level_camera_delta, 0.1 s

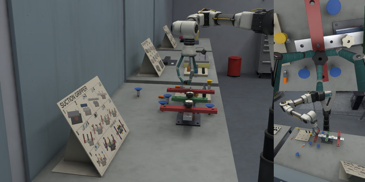R 278 442 1741, -1 100 -4, -75 -4 -66, 26, tips 0 -17 197, 17 11 199, -17 11 199. Base. Camera 603, 0 27 96, 100 0 0

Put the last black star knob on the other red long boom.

R500500500500500499537t500541481i445467462m556466462 B500500500
